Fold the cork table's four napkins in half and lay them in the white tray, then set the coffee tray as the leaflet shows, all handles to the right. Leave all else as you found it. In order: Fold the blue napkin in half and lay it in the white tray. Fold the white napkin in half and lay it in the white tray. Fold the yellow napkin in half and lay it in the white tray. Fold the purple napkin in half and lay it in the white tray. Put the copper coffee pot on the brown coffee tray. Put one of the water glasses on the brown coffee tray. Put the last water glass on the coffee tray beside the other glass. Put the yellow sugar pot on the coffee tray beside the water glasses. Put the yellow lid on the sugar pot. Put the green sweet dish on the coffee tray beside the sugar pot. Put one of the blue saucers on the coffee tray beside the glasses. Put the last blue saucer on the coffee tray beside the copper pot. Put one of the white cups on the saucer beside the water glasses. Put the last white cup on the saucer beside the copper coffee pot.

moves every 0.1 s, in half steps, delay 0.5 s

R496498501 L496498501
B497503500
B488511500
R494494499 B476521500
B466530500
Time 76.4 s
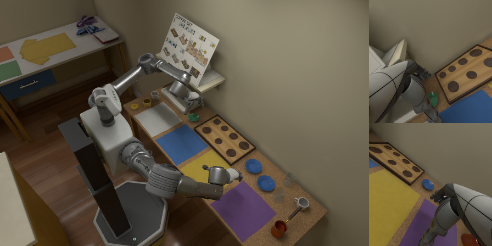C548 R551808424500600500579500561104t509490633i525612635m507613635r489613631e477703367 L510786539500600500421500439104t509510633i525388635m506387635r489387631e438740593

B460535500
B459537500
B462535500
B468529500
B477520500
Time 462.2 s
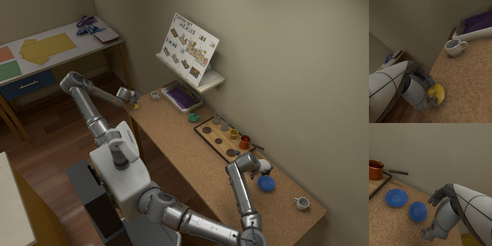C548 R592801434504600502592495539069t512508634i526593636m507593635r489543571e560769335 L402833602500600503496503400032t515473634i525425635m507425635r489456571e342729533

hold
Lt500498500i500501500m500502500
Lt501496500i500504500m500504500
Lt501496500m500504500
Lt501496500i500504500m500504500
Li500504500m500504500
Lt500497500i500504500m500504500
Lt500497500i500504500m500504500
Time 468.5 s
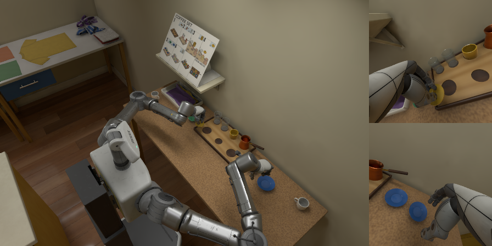C548 R592801434504600502592495539069t512508634i526593636m507593635r489543571e560769335 L521814538503600505436506424005t516463634i526442636m506441635r489453560e421783556

L573496457t497490497i499506498m500503498
L576496473500498498500t497489497
L579496499498492498500t497489497i498506498
L580498521498488498500t497490497e563482455
L577498538500484498500t497490497e557476456
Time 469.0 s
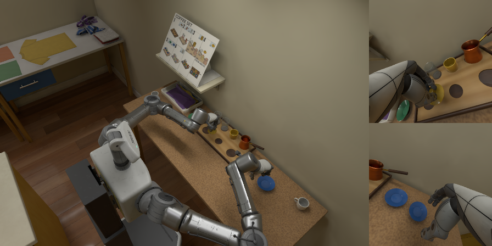C548 R592801434504600502592495539069t512508634i526593636m507593635r489543571e560768334 L540814523503600504434505425006t516463634i526442635m506441635r489453560e444784547

L570498543500484498500t497490497
L559504541500486498500t497490497
L545514532502490498500t497490497
L522522518t497490497
L503522507t497490497
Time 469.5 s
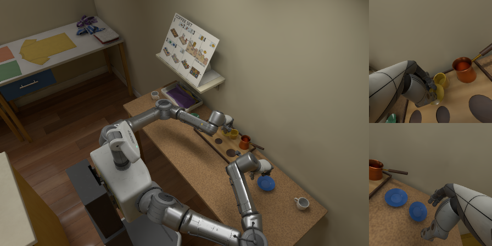C548 R592801434504600502592495539069t512508634i526593636m507593635r489543571e560768335 L563814520502600503439504421005t516462634i526442635m506440635r489453560e463781534

L495514505t496491497m500503499
Lt497494498i499505498m500502499
Lt497494498
Lt497493498
Lt497493498
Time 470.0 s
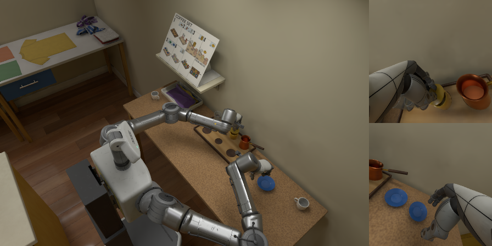C548 R592801434504600502592495539069t512508634i526593636m507593635r489543571e560768335 L575818528501600503447503415005t516462634i526442635m506440635r489453560e473778524

Lt497493498
L494498501t497493498
Lt497493498
Lt497493498
Lt497493498
Lt497493498
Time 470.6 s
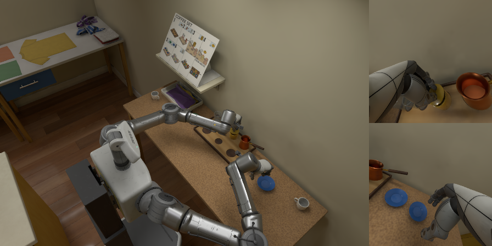C548 R592801434504600502592495539069t512508634i526593636m507593635r489543571e560768334 L575819528502600504447504415006t516463634i526442635m506440635r489453560e473780524

Lt497493498
L496498499502500500500t497493498
L495500497504500499500t497493498
L495502497506500499500t497493498
L495502495506500499500t497493498
L495502497504500499500t497493498
L498504498t497493498m500502500
L498504500t497493498
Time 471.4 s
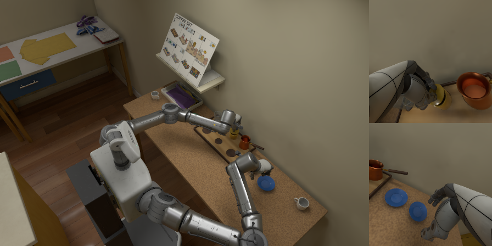C548 R592801434504600502592495539069t512508634i526593636m507593635r489543571e560768334 L575819528502600504447504415006t516463634i526442635m506440635r489453560e472780525

L496502501t497493498
L496502501t497493498
Lt497492498
L498502498t497492498
L498502498t497493498m500502499
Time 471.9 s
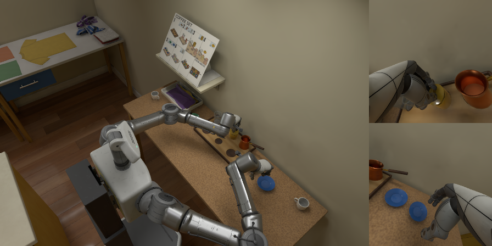C548 R592801434504600502592495539069t512508634i526593636m507593635r489543571e560768334 L575820528502600508447508416006t516463634i526442635m506440635r489453560e472781524

Lt497493498
Lt497493498
L496498501t497493498
Lt497493498
Lt497493498
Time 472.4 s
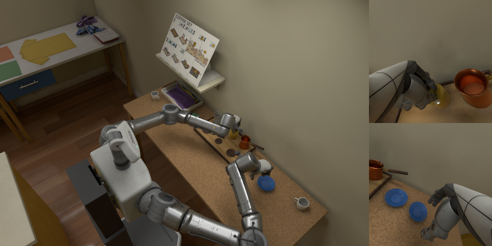C548 R592801434504600502592495539069t512508634i526593636m507593635r489543571e560768335 L575822528502600508447508416006t516463634i526442635m506440636r489453560e472782524

Lt499497499i499502499m500501499
Lt500501500i500499500m500499500
hold
Lt500501500m500499500
Lt500501500i500499500m500499500
Lt500502500i500498500m500498500
Lt499505500i500493500m500493500r500501502
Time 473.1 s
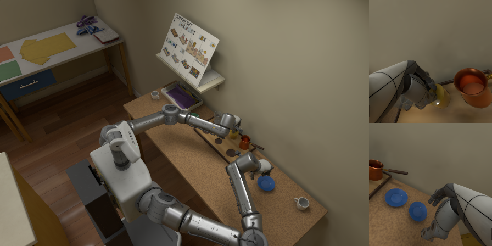C548 R592801434504600502592495539069t512508634i526593636m507593635r489543571e560768335 L575822528502600508447508416006t516463634i526442635m506440635r489453560e472782524

Lt499508500i500489500m500490500r500502505
Lt498509500i500487500m500489500r500503507
Lt498510500i500488500m500489500r500502507
Lt498510500i500488500m500489500r500501505
Lt498511500i500489500m500489500r500500503
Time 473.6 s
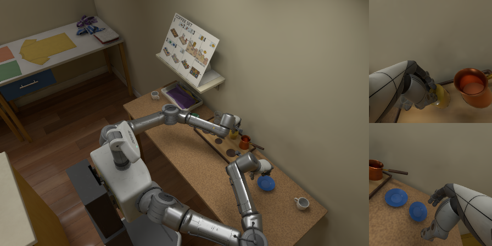C548 R592801434504600502592495539069t512508634i526593636m507593635r489543571e560768335 L575822528502600508447508416012t516466634i526439635m506437636r489453561e472782524

Lt498511500i500489500m500489500
Lt498511499i500490500m500490500r500500501
Lt498511499i500489500m500490500
Lt498511500i500489500m500490500
Lt498510500i500489500m500489500
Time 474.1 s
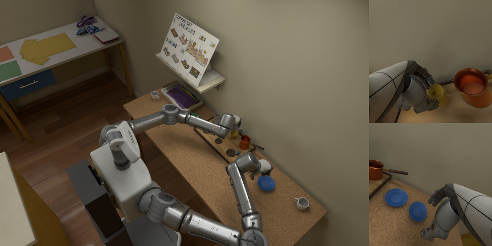C548 R592801434504600502592495539069t512508634i526593636m507593635r489543571e560768335 L575822528502600508447508416045t513481634i526420635m506419635r489457570e472782524

Lt498510500i500490500m500489500
Lt499508500i500492500m500491500
Lt499503500
hold
hold
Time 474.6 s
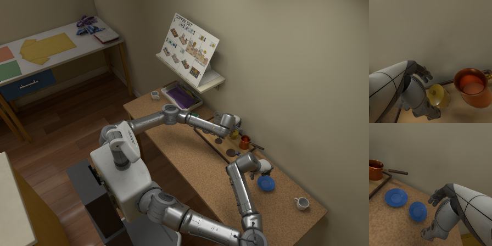C548 R592801434504600502592495539069t512508634i526593636m507593635r489543571e560768335 L575822528502600508447508416081t510499634i526402635m507402636r489457571e472782524

Lt500499500
hold
L496488501
L496474501
L485464497500502500500e498482509
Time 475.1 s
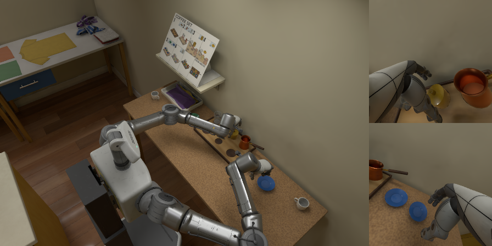C548 R592801434504600502592495539069t512508634i526593636m507593635r489543571e560768335 L575822528502600508447508416099t509507634i526392635m507392636r489457571e472782524

L468460492500504500500e482482524
L447468490500510500500
L431482489500518498500
L423494493500522498500
L420498497498520500500
L422502505498516500500e430510548
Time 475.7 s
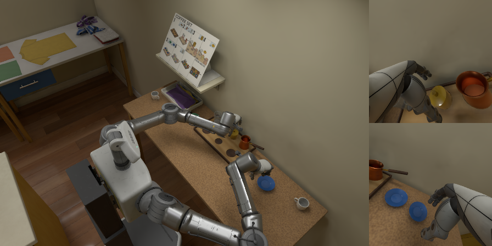C548 R592801434504600502592495539069t512508634i526593636m507593635r489543571e560768335 L574818527503600508446508416099t509506634i526392635m507392636r489457571e472780526

L424504517498514500500e426506547
L428506530498512500500
L432508540498508502500
L434508548500506502500
L438508549500506500500
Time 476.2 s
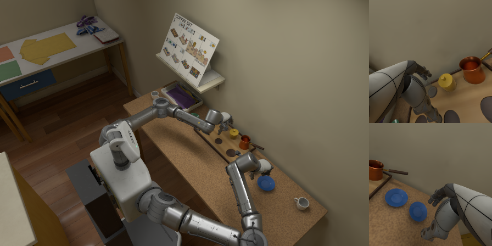C548 R592801434504600502592495539069t512508634i526593636m507593635r489543571e560768334 L557813525506600508434510425099t509506634i526392635m507392636r489457571e456782539

L438508549500508500500e426498527
L438508549500508500500e423492525
L438508549500506500500
L440508548500506500500
L445510552498506500500
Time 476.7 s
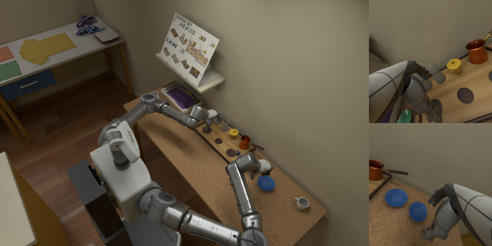C548 R592801434504600502592495539069t512508634i526593636m507593635r489543571e560768334 L539815534507599507427510432099t509506634i526392635m507392636r489457571e436784551

L450514557498504500500
L457518561498502502500
L466522564497502505500
L473522558e470492502
L479518551498500502500e480490502
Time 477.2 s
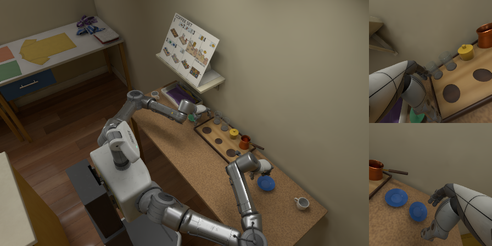C548 R592801434504600502592495539069t512508634i526593636m507593635r489543571e560769334 L523817547508599507423511437099t509506634i526392635m507392636r489457571e415782557

L483514540498498502500
L487510529
L491504516
L495500505500500500500
hold
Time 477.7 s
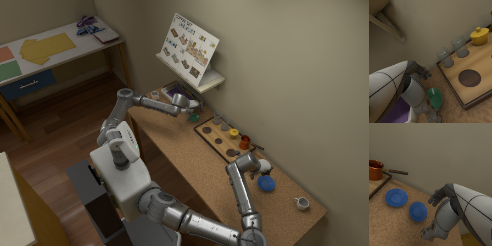C548 R592801434504600502592495539069t512508634i526593636m507593635r489543571e560768334 L513823563506600505421507439099t509506634i526392635m507392636r489457571e401781559

hold
hold
hold
L500498498
L502498498
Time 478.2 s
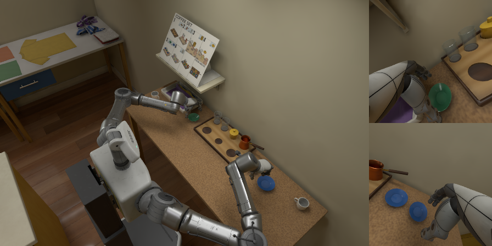C548 R592801434504600502592495539069t512508634i526593636m507593635r489543571e560769334 L510826570504600504421506438099t509506634i526392635m507392636r489457571e398780559

hold
L500498498
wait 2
L498500498
L498504498
L498508498
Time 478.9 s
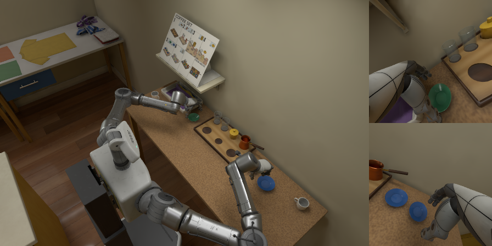C548 R592801434504600502592495539069t512508634i526593636m507593635r489543571e560769334 L510825570504600504421506438099t509506634i526392635m507392636r489457571e398780559

L498508498498500502500
L500508498
L500510498
L498510498
L498510498498500500500
L500510498
L499510496
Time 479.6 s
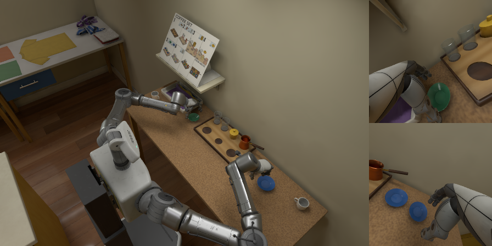C548 R592801434504600502592495539069t512508634i526593636m507593635r489543571e560769334 L510827570504600503421505438099t509506634i526392635m507392636r489457571e398781559

L497510496
L498510498498500502500
L498510498
L500508498
L498508498
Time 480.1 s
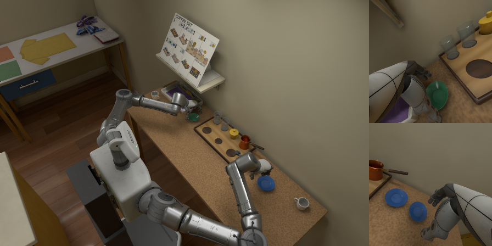C548 R592801434504600502592495539069t512508634i526593636m507593635r489543571e560769334 L510830570503600502421503438099t509506634i526392635m507392636r489457571e399782559

L498506500
hold
hold
L500498498
hold
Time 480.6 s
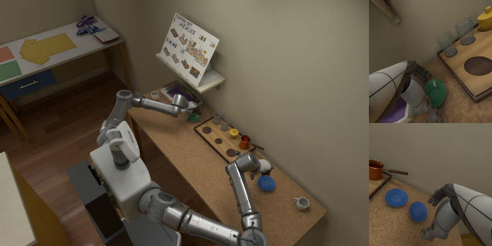C548 R592801434504600502592495539069t512508634i526593636m507593635r489543571e560769334 L510833569502600501421502438099t509506634i526392635m507392636r489457571e399784558

Li499501500
Lt501496500i499504500m500504500
Li500505500
Lt501496500i500504500m500504500
Lt501496500i500504500m500504500
Lt501496500i500504500m500504500
Lt501496500i500504500m500504500
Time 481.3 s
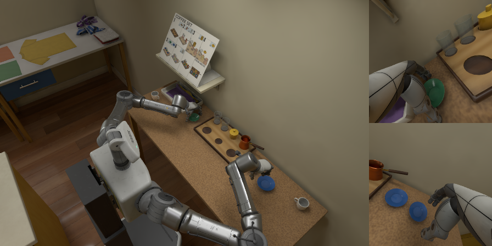C548 R592801434504600502592495539069t512508634i526593636m507593635r489543571e560769334 L511835569502600501421502438098t509506634i526393636m507392636r489457571e400784558

Lt501496500i500504500m500505500
Lt501496500i500504500m500505500
Lt501496500i500504500m500505500
Lt501496500i500504500m500505500
Lt500501500i500499500m500500499
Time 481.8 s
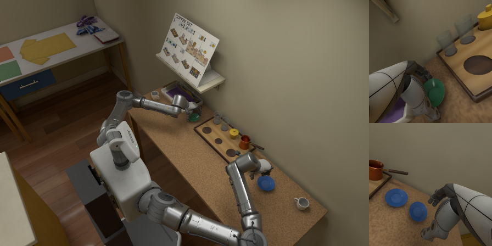C548 R592801434504600502592495539069t512508634i526593636m507593635r489543571e560769334 L511835569502600501421502438083t511498634i525400636m507399636r489457571e400784558

Lt500495500i500501500m500501499r500500499
Lt500490500i500503500m500503499r500500497
Lt500487500i500506500m500506500
Lt500489500r500500497
Lt500488500i499508500m500507500r500500497
Lt500489500i499509500r500500497
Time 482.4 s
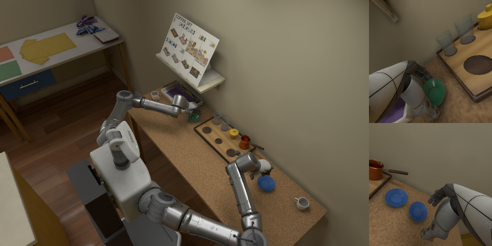C548 R592801434504600502592495539069t512508634i526593636m507593635r489543571e560769334 L511835569502600501421502438075t511495634i525405636m506404635r489457571e400784558

Lt500489500i499510500m500504500r500500497
Lt500489499m500504500r500499497
L498490498t500488499r500499497
L498478498t500488499m500502500r500499497
L498464498t500488499r500499498
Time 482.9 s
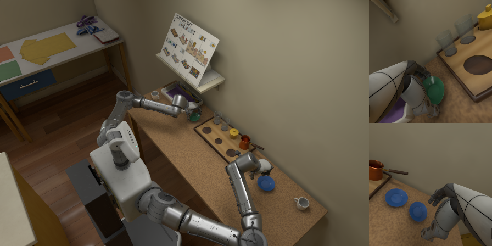C548 R592801434504600502592495539069t512508634i526593636m507593635r489543571e560769334 L511835569502600501421502438066t512490634i526406635m506409635r489457567e400784558

L499454496t499488499
L505454485500502500500t499488499r500498499
L513460471500506500500t499488499
L521472459500508500500t499488499
L523484453500510500500t499488499m501502499e531492500
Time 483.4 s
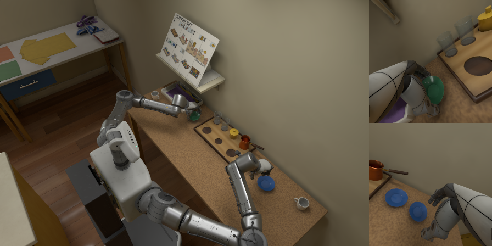C548 R592801434504600502592495539069t512508634i526593636m507593635r489543571e560769334 L511833569502600501421502438064t512490634i526408635m506411635r489455562e399783558

L525492450500512500500t499488499e528500499
L525496448500512500500t499488499e530510496
L525498448500512500500t499488499m500502500e532510496
L525498450500510498500t499488499e532508496
L525498450500510498500t499488499
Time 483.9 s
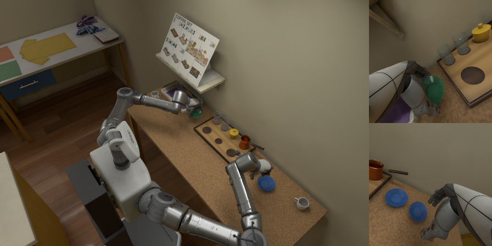C548 R592801434504600502592495539069t512508634i526593636m507593635r489543571e560769334 L513823564502600501419502441064t512490634i526408635m506411636r489453560e402779559

L527496450500512500500t498488499
L527496452500514500500t498488500
L528498456500516498500t498488500
L529498460500520498500t498488499
L529498462500524500500t498488499
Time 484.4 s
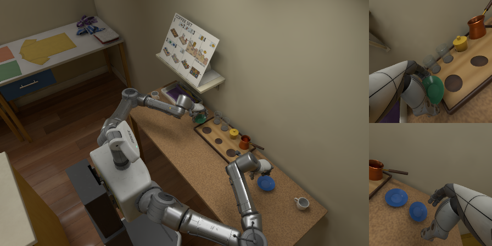C548 R592801434504600502592495539069t512508634i526593636m507593635r489543571e560768334 L520822550502600501413503450064t512490634i526408635m507411635r489453560e410780558

L530498466500526500500t498488499
L532498465498526500500t498488499
L532498465498526500500t498488499
L532498467500526500500t498488499
L532498467500526498500t498488499
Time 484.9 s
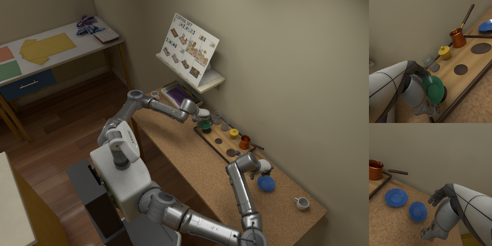C548 R592801434504600502592495539069t512508634i526593636m507593635r489543571e560768334 L528822538503600501407503463064t512490634i526408635m507411635r489453560e418782557

L532496465500526498500t498488499e535490491
L527498470500526500500t498488499
L523500473498526500500t498488499
L522504475498522500500t498488499
L522508477500518498500t498488499
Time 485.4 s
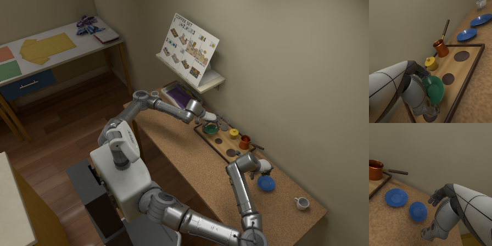C548 R592801434504600502592495539069t512508634i526593636m507593635r489543571e560768334 L537822529502600500401502487064t512490634i526408635m507411635r489453560e427781554

L517518482500512498500t498488499
L508530488t498488499
L501530494t497488499
L498522498t497488499
L496510501t497488499
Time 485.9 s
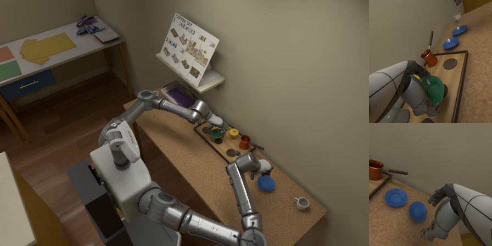C548 R592801434504600502592495539069t512508634i526593636m507593635r489543571e560769334 L545823520501600499401501511064t512490634i526408635m507411635r489453560e435779552

Lt497488499
Lt497488499
Lt497488499
Lt497488499
Lt497488499
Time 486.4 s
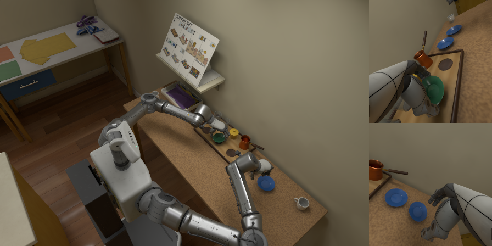C548 R592801434504600502592495539069t512508634i526593636m507593635r489543571e560769334 L548829517502600499401502516064t512490634i526408635m507411635r489453560e438783550

Lt497488499
L496498501t497488499
Lt497488499
Lt497488499
Lt497488499
Lt497488499
L498500500500500502500t497488499
L498502502501500504500t497488499i500508500
L498502502503500506500t497488499
L498504500503500506500t496488499
L498504500501500506500t496488499
L498502500501500506500t496488499
L498502502501500506500t496488499
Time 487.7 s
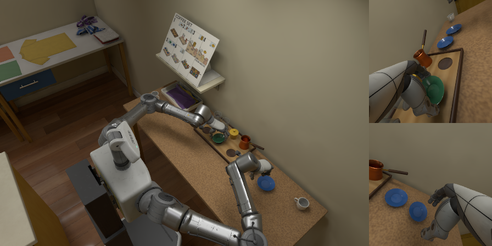C548 R592801434504600502592495539069t512508634i526593636m507593635r489543571e560769334 L548830518501600499401501516064t512490634i526408635m507411635r489453560e438783550

L498504502t496488499
L496504501t496488499
L496504499t496488499
Lt496488499
L498502500t496488499
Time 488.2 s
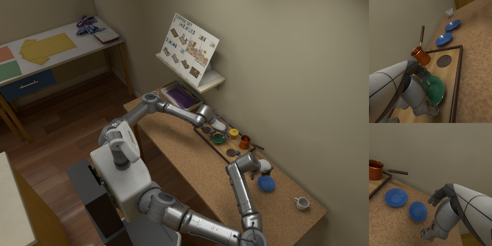C548 R592801434504600502592495539069t512508634i526593636m507593635r489543571e560769334 L548832518496600501401495516064t512490634i527409635m507411635r489453560e441782549

L498502500t496488499
L498502498t496488499
Lt496488499
Lt496488499
L496500501t496488499
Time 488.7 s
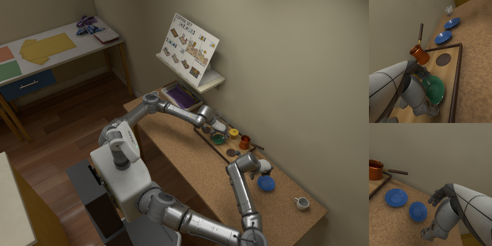C548 R592801434504600502592495539069t512508634i526593636m507593635r489543571e560769334 L548833518494600501401494516064t512490634i527409635m507411635r489453560e441782549

Lt496488499
Lt496488499i498507500
Lt498493499i499504500m500501500
Lt500499500i500501500m500501500
Lt500501500i501500500m500499500
Li500499500
Li500499500m500498500
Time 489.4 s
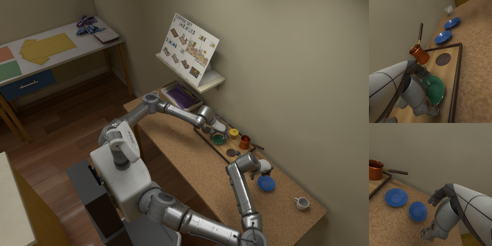C548 R592801434504600502592495539069t512508634i526593636m507593635r489543571e560769334 L548834518494600501401494516064t512490634i527409635m507411635r489453560e441783549

Lt500501500i500498500m500498500
Lt499504500i500495500m500494500
Lt499508500i499491500m500488500r500502504
Lt499509500i499488500m500484500r500503507
Lt499508500i499486499m500482500r500503507
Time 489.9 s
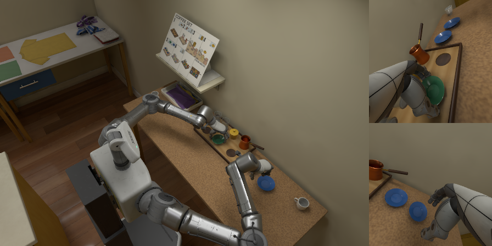C548 R592801434504600502592495539069t512508634i526593636m507593635r489543571e560769334 L548834518494600501401494516067t512492634i527408635m507411635r489453560e441783549

Li499495500m500485500r500501506
Li500501500r500500504
hold
L500500500m499498500
L502498500m499500500r500500501
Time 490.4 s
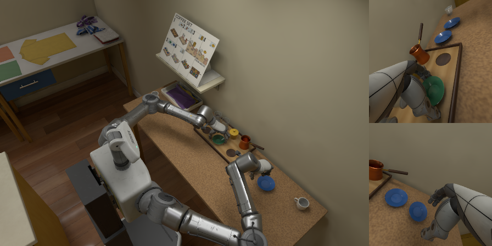C548 R592801434504600502592495539069t512508634i526593636m507593635r489543571e560769334 L548834518494600501401494516085t510500634i526398635m507400635r489455564e441783549

Lm500502500
L502498498m500503500
Lm500504501
L500496500m500504501
Lm500504501
